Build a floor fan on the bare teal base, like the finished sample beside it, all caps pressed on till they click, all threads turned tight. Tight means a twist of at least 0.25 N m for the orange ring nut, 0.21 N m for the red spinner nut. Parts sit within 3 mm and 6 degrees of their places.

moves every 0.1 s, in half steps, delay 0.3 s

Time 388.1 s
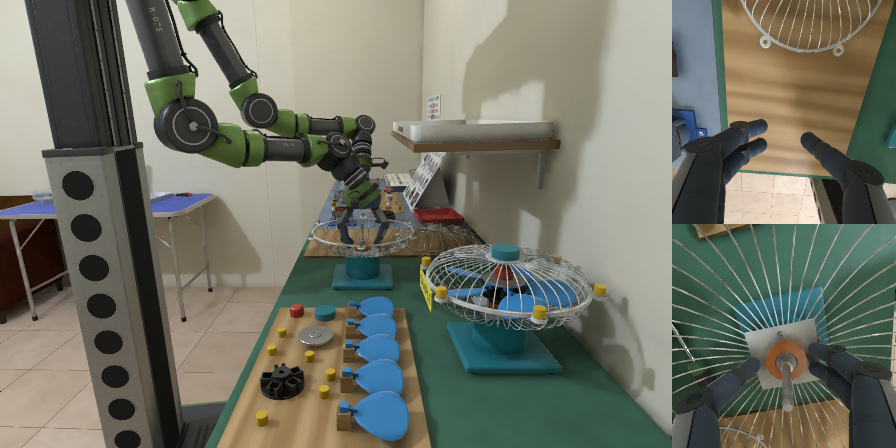C515 R516575495500600499402501521052t500466645i512534647m488534647e427503452 L523567578500600499492499400036t500527646i512474646m488474647e444494568

R487430475501508502500t500491500i500508500m500508500
R478446448500516500500t500490500i500509500m500509500
R465462414500524500500
R455478384500534500500
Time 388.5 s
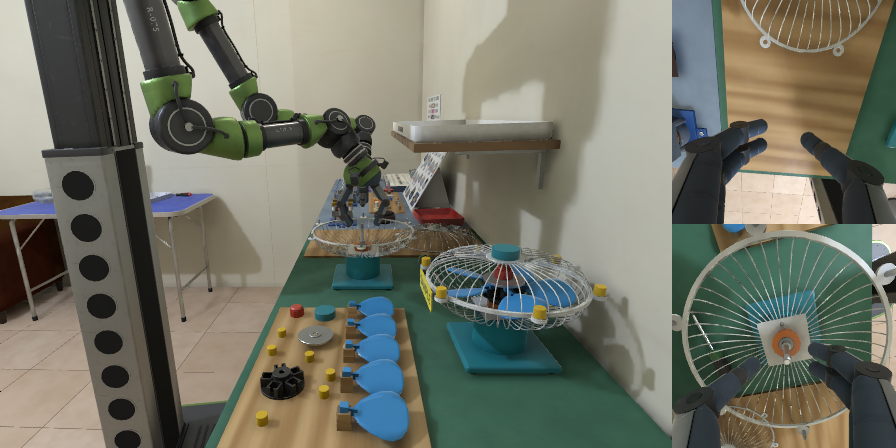C515 R516560494500600500402500522052t500465645i512534647m488534647e425503451 L522567578500600499492499400036t500527646i512474646m488474647e444494568

R445496364500540500500
R440508355500544500500
R439518354498544501500
R441524353498544501500
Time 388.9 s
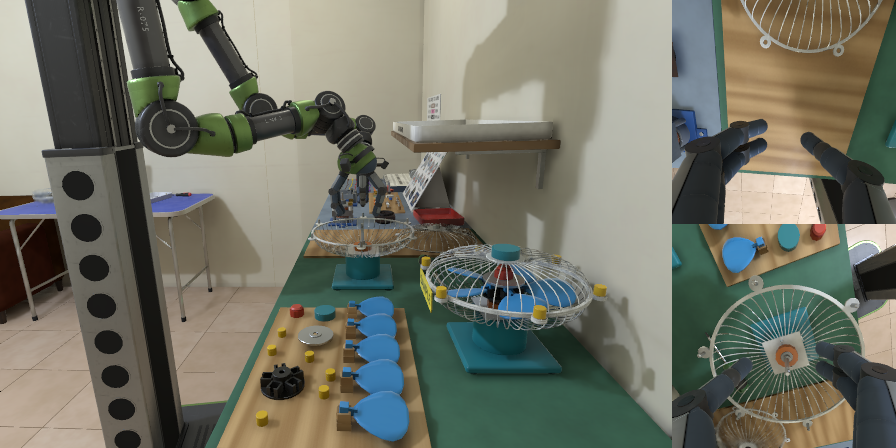C515 R510553479500600500407500537069t500456645i512543647m488543647e415504445 L523567578500600499492499400036t500527646i512474646m488474647e444494568

R442530355497544499500
R442536355497544499500
R443540356497544499500
R443544356498542501500
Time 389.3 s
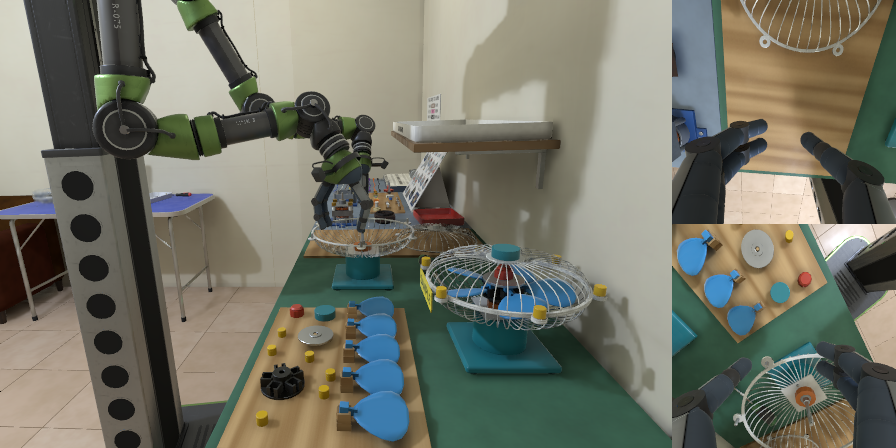C515 R500557453500600501420500560070t500456645i512543647m488543647e401503442 L522567578500600499492499400036t500527646i512474646m488474647e444494568

R444548358498542501500
R443552361497542499500
R444558363497542499500
R445566364497540499500
